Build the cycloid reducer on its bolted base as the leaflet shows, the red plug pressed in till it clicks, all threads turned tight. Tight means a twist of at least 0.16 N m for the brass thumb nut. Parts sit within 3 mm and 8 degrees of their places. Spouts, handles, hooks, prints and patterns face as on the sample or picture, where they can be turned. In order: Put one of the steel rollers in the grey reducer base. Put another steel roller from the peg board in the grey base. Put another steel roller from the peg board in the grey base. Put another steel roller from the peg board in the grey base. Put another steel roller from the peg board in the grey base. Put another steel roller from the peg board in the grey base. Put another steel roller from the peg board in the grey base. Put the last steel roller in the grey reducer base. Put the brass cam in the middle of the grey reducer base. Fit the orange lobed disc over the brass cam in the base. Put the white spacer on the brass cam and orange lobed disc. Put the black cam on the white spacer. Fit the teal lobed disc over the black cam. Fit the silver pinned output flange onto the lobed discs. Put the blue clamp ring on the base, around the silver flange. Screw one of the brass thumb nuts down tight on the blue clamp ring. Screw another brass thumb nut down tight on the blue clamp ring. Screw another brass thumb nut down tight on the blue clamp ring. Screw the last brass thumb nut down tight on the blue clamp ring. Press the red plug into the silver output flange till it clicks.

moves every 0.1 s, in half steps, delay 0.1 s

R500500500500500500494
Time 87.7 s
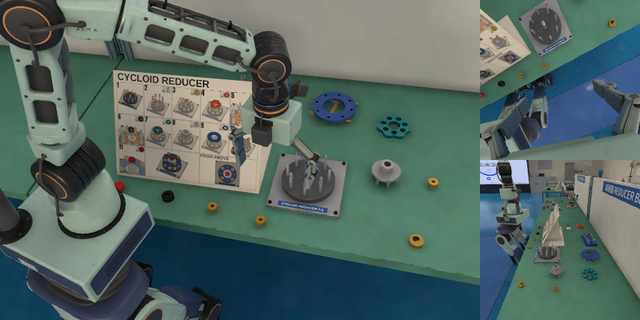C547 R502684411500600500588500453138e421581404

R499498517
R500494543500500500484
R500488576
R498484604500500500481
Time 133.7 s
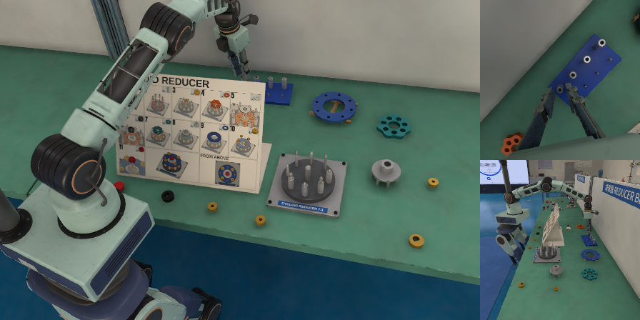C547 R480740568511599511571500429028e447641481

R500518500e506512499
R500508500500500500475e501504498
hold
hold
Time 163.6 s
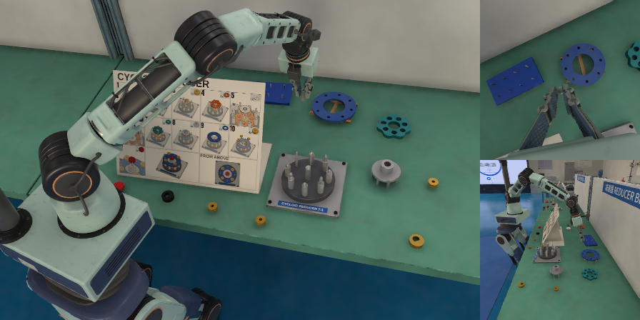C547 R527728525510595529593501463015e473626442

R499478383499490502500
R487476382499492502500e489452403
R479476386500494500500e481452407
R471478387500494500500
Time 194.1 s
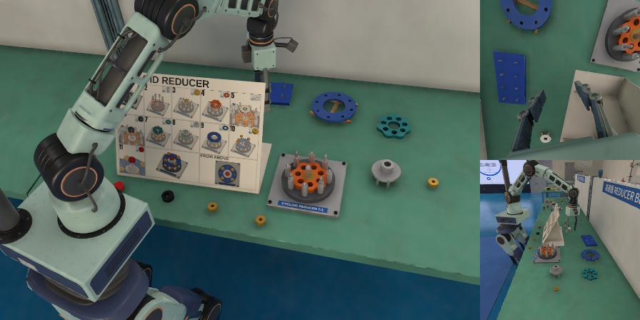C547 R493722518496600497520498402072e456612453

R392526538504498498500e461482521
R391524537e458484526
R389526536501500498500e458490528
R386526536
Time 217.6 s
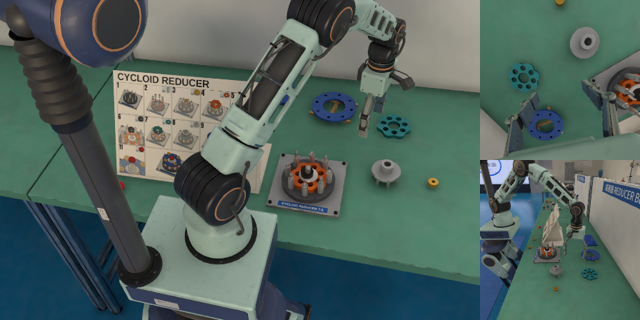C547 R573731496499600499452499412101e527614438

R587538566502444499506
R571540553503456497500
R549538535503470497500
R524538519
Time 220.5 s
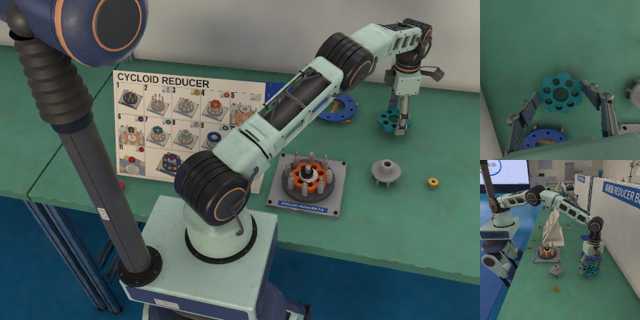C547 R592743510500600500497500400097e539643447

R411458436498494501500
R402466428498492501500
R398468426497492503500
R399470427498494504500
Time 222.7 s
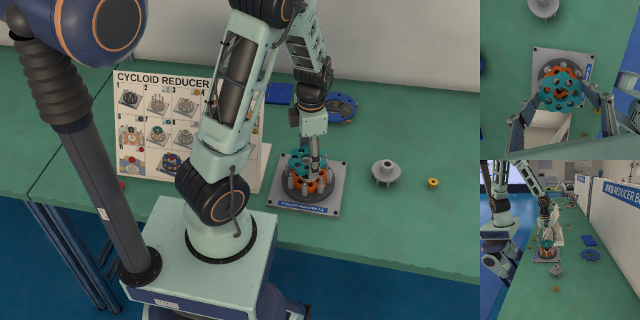C547 R524728460500600500513500401097e503586414

R501530504502498493500
R501522502503500495500
R499512498
R497506497500500500500
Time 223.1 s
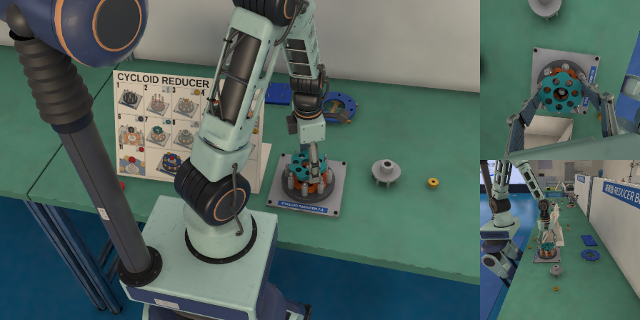C547 R525734461504600502513501401097e504588418

R499502498495500504500
R500502500494500508500
R503502500495500507500
R503502500498500504500
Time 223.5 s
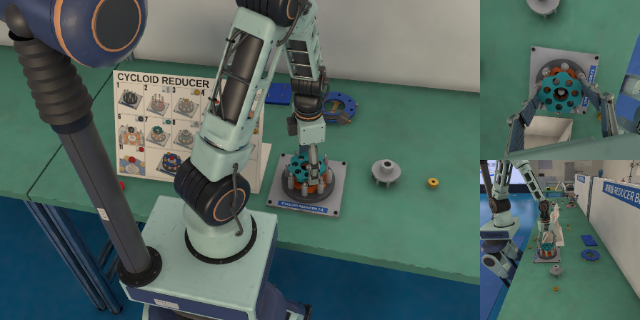C547 R525735460501600500513500401097e506589419

hold
R500502500
hold
hold
hold
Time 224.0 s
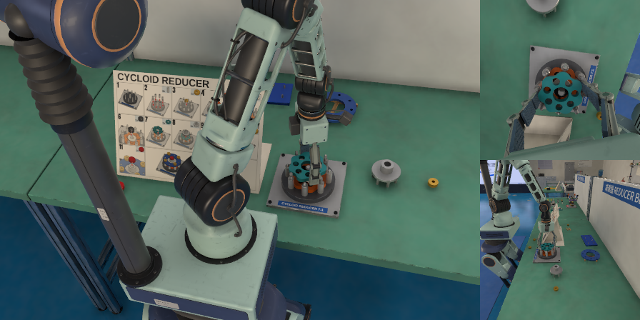C547 R525735460499600500513500401097e507590419

R500498500501500494500
R500494500504500489500
R498496501504500489500
R497500500
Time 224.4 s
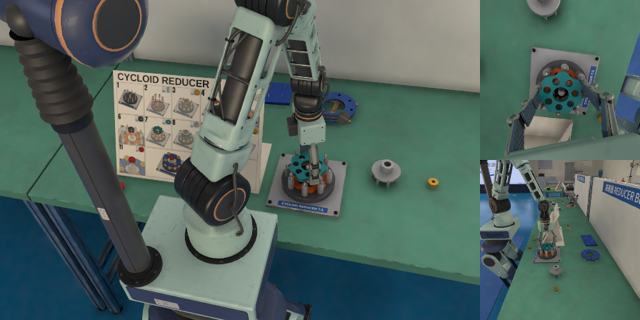C547 R525734460504600502513501401097e504589419

R499502498
R497500497
R499502498498500504500
R500502500495500509500
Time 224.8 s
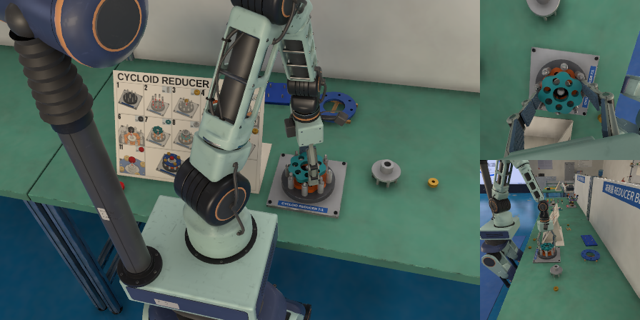C547 R524735460505600502513501401097e503588419

R501502502
R503502500
hold
hold
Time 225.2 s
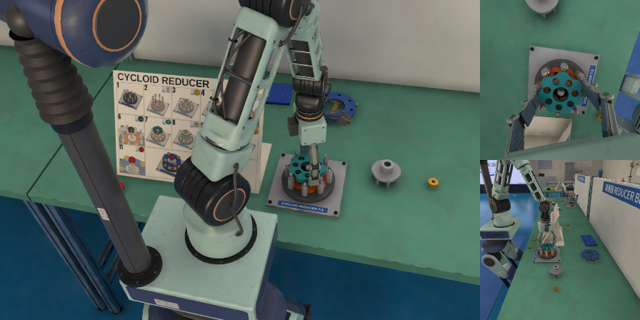C547 R525735460501600499513499401097e506590419

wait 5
R498500501
R498504501500500503500
R500506500
R503508500
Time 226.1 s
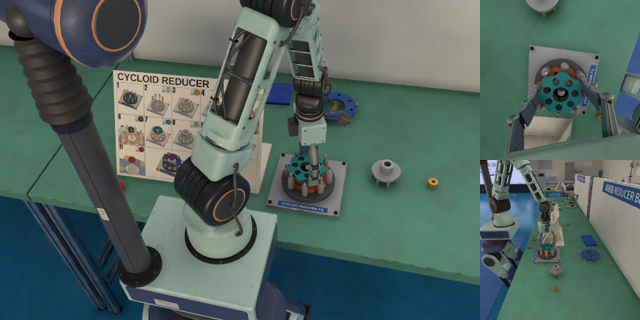C547 R524736460500600499513499401097e506590420

R502508499
R500508500
R500510500
R500510500
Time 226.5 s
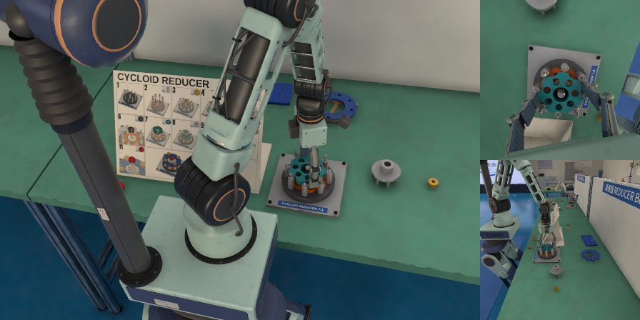C547 R525738460500600499513499401097e508591421

R500510500
R500510500
R500508500
hold
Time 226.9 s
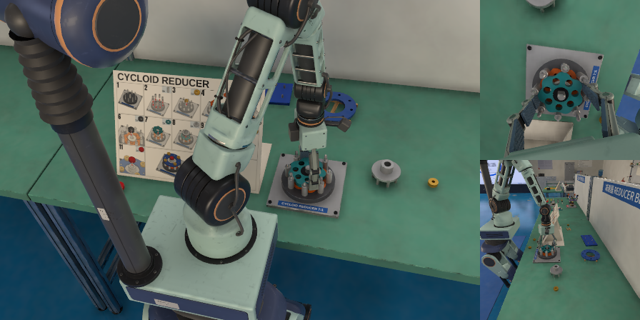C547 R525740460500600499513499401097e509592423

R500500500
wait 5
R500500500500500500515
hold
hold
hold
hold
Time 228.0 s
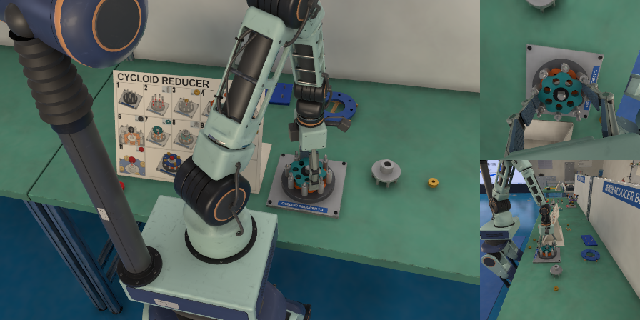C547 R525740460500600499513499401097e509592423

hold
hold
hold
R500486500
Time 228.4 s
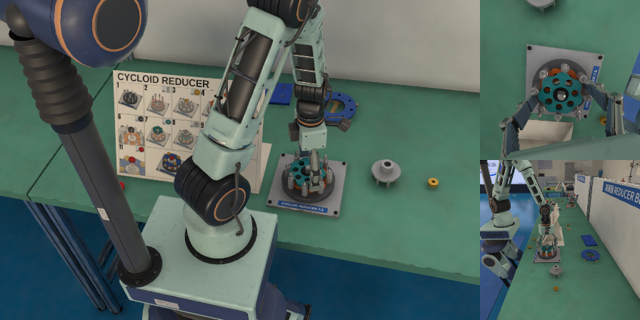C547 R525740460500600499513499401112e509592423

R500462500
R503436500
R507420499
R530428502501502494479
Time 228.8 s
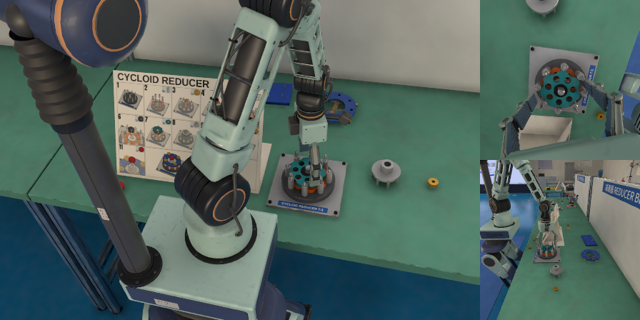C547 R525733460500600499513499401112e505588417

R564460502501506486500
R591490503500508482460
R602506505501506479463
R608512505502508477460
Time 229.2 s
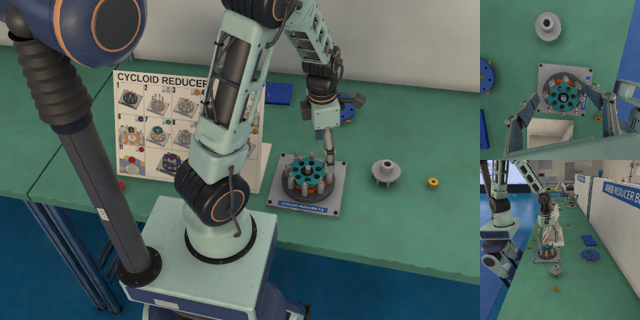C547 R537723461509600500510499400095e501586413

R613520506503508475500
R613526506501508473482
R602526505501508476500e524528545
R577528502502506480500e520526540
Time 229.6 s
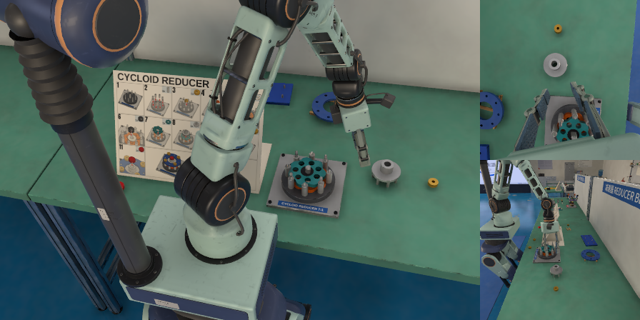C547 R561727462525597500504499400049e507590421

R545530502e513524535
R515524503501500494500e503514526
R503512500
hold
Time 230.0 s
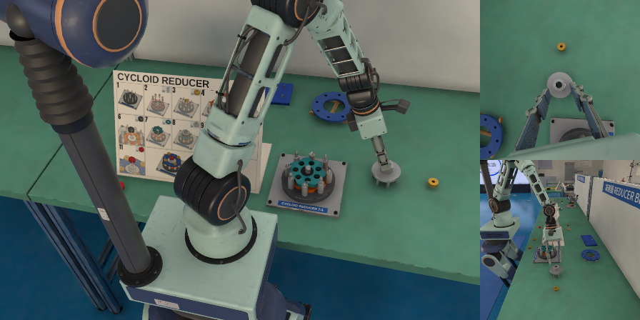C547 R572732463534594500501500400049e510595427

hold
hold
hold
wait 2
R511506501
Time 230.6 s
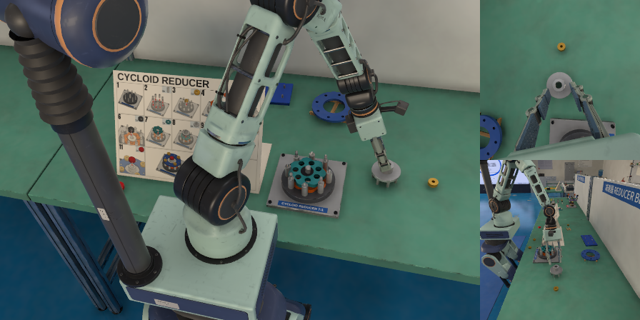C547 R572733462534594500501500400049e510595428

R521516504
R517526505
R507528502
R500528500
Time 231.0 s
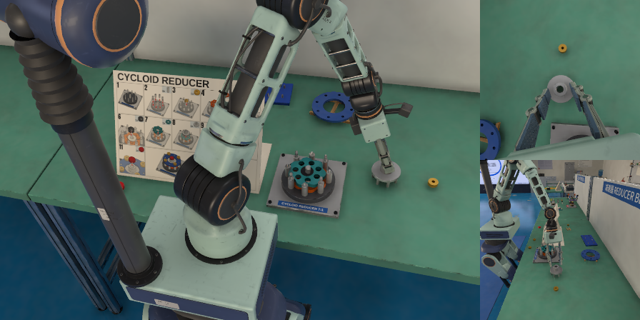C547 R575736463534594500501500400049e513598430

R502522499500500500492
R500516500
R500506500500500500460
R500502500500500500460
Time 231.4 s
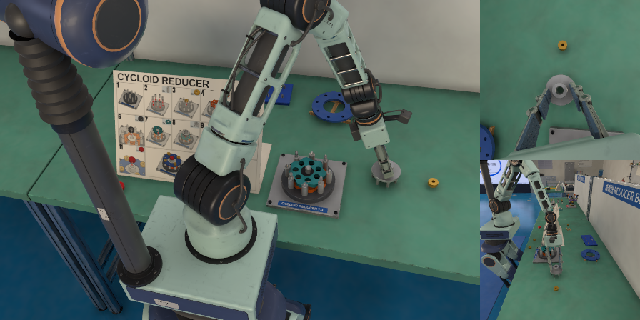C547 R575741463534594500501500400042e514601433

R500500500500500500466
hold
R500496500
R500476500
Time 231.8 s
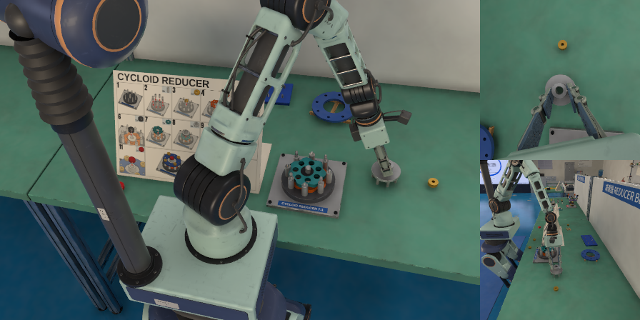C547 R575741463534594500501500400033e514601434

R497452500
R480428498
R456416497502502499500
R431422497500504500500
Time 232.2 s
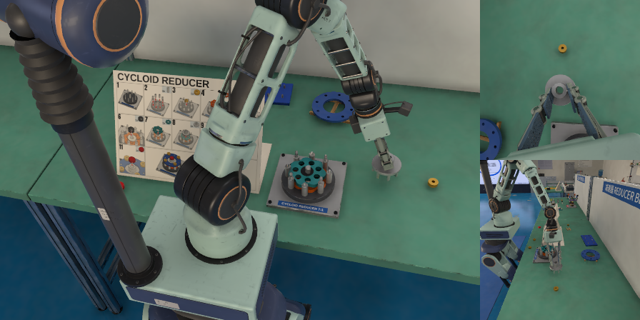C547 R573732463534594500501500400033e511595427

R408434495500504500500
R397450497500504500500
R388460496498506501500
R384476494498506501500
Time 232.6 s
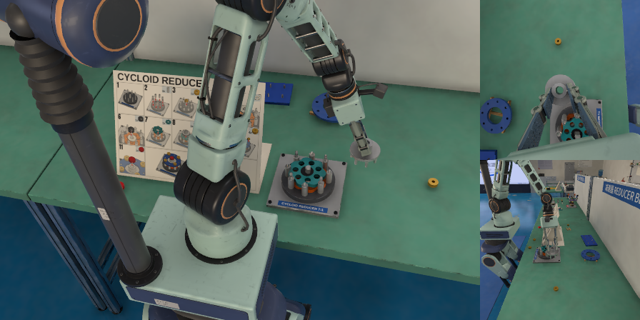C547 R555717462535594500499501400033e495585417

R384492494498506501500
R392502495498506501500
R412510497
R441526497
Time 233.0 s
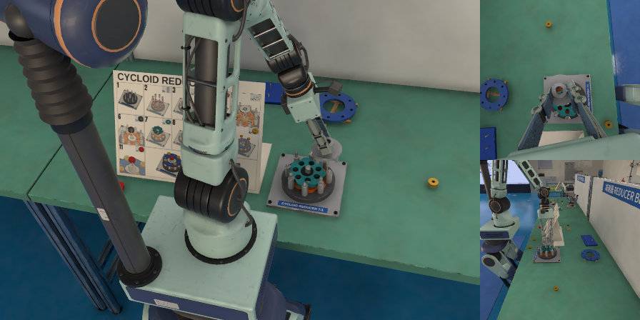C547 R531714460535594498494500400033e483581411

R469540500501502502500
R488542502e518512534
R497534500
R499518498
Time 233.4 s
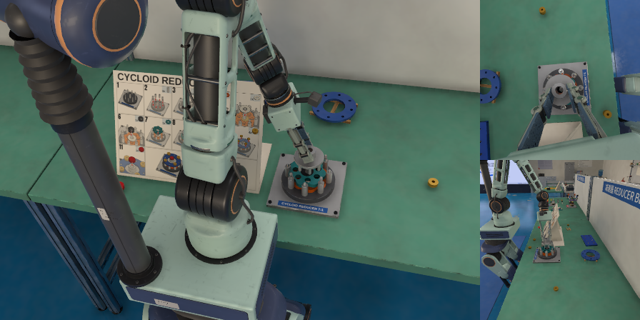C547 R523721460534594498493500400033e483582416

hold
R500498500
hold
hold
hold
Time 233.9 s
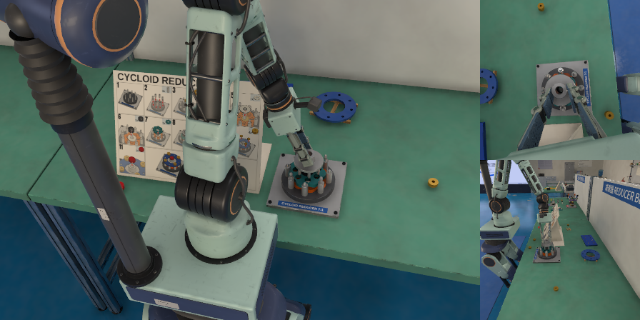C547 R523724460534594498493500400033e484583418

hold
R500502500
R502506499
R502510499498500501500
R502510499
R500510500
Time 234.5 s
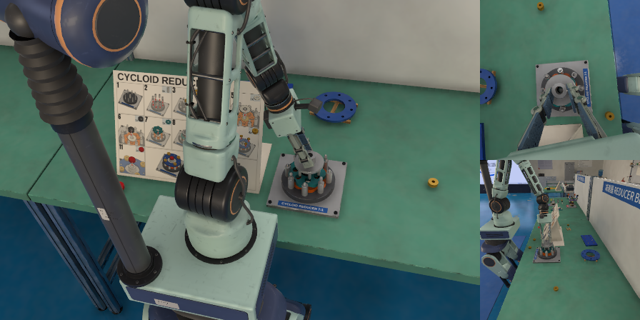C547 R523725460534594497493500400033e485584419

R500510500
R500510500
R499510498
R499512498
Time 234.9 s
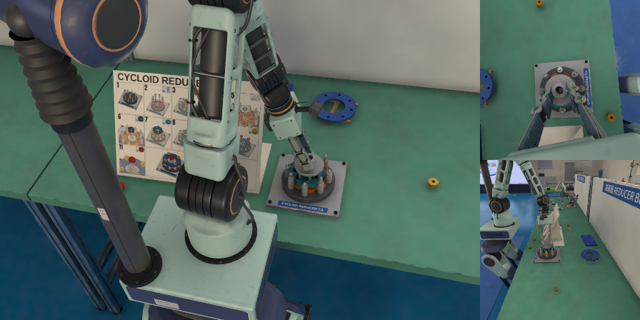C547 R523728460533594497493499400033e486585421

R500510500
R500510500
R500510500
R500510500
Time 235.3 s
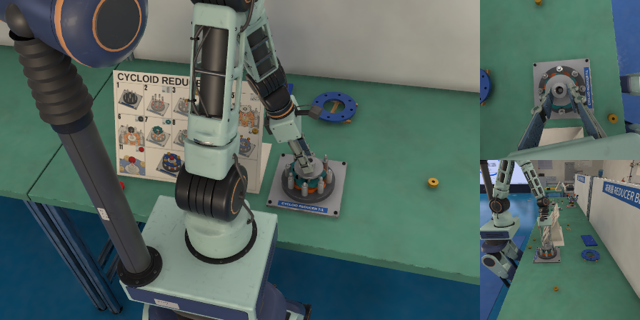C547 R523730460533594497493499400033e486586424

R500512500
R500510500
R500508500
hold
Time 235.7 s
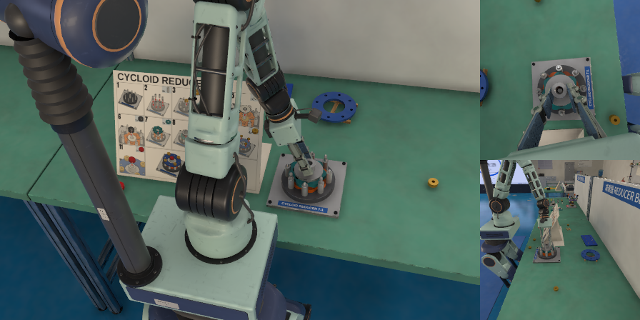C547 R523733460534594497493499400033e486587427

hold
hold
R500502500500500500510
hold
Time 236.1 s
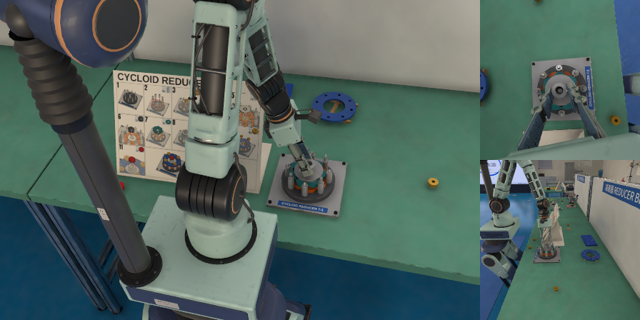C547 R523733460534594497493500400033e486587427

hold
hold
R500488500
R501464502
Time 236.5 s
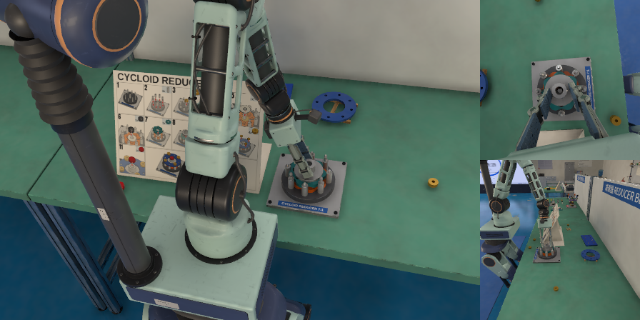C547 R523733459534594497493500400043e486587427

R503448503500498500504
R505442509500494503500
R515456531499484506522
R529482561499468508500
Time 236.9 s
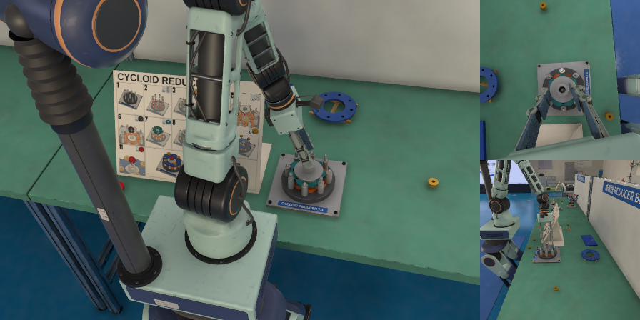C547 R524722461533594499497500400049e485583418

R541500585497456513533
R546506594499450514500
R547506599499446514529e579532531
R544508601496446514500e586542533
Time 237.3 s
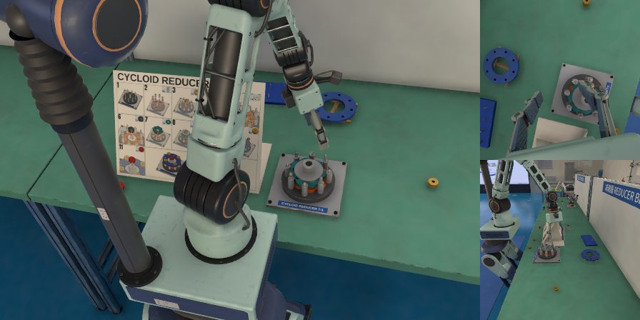C547 R532722480523597506529499404088e493586421

R544514604495448512534e588554542
R542524608495450512500e587568550
R538532606495452509522e582580557
R536540605494454508500
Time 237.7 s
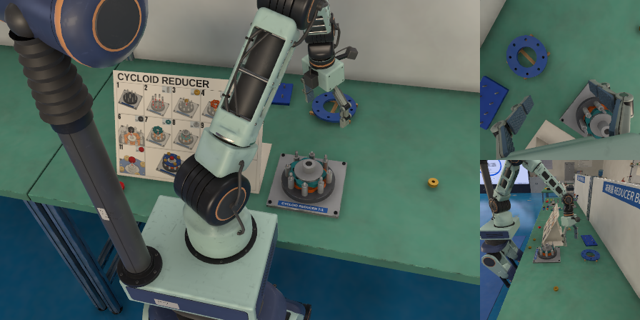C547 R541725502510599508562499422127e513598430

R538544606494454508500
R536546605492454506500
R536544597492458506500
R528540585493466504500
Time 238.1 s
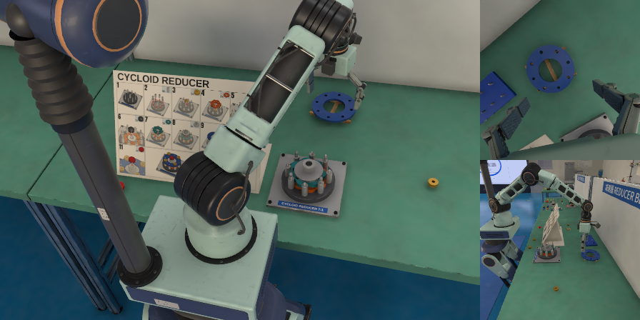C547 R549735525502600503585500447138e526621445

R520540559496476501500
R510544531499486498500
R506544511
R501540504
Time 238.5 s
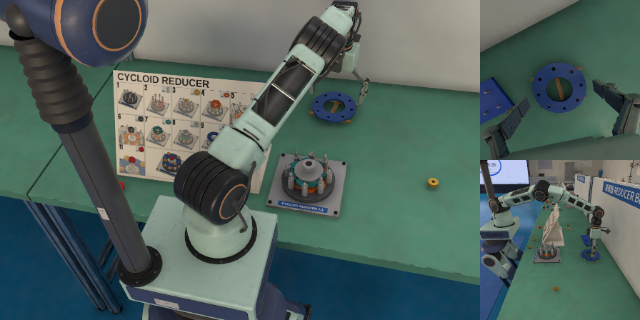C547 R552744535499600499592500461138e527642457

R500526503
R500512500
hold
hold
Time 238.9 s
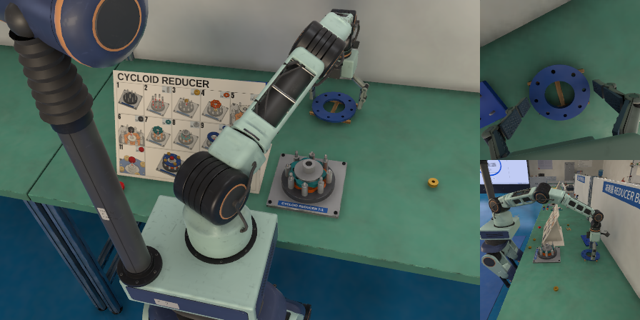C547 R552749536500600500592500461138e527645458

R500500500
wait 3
R499500498
R497502497
R497504497
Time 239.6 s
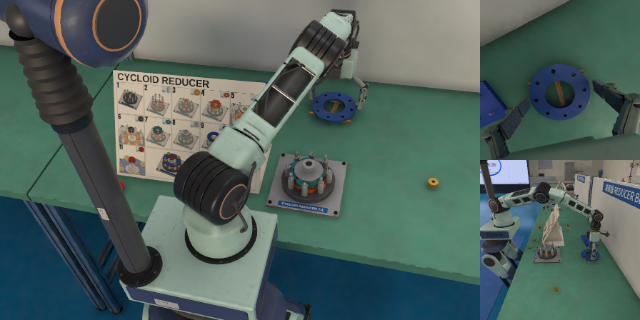C547 R552749535500600500592500461138e527645458

R496506495
R496506495
R496504495
R496506498
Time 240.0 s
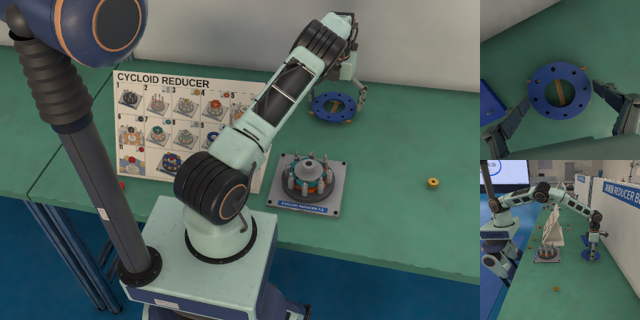C547 R551750534500600500592500461138e528644458

R497508500
R499512498
R500512500
R500512500
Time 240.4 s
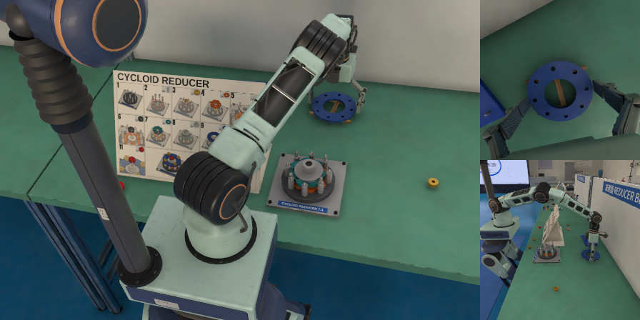C547 R551752534500600500592500461138e528644458

R500510500
R500508500
hold
hold
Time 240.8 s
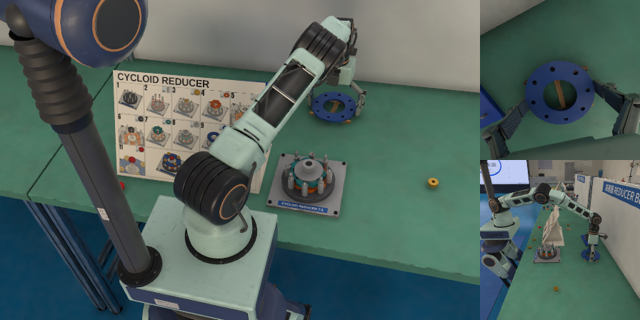C547 R551754534500600500592500461138e528646458

hold
R500500500500500500460
R500500500500500500460
R500500500500500500460
R500500500500500500490
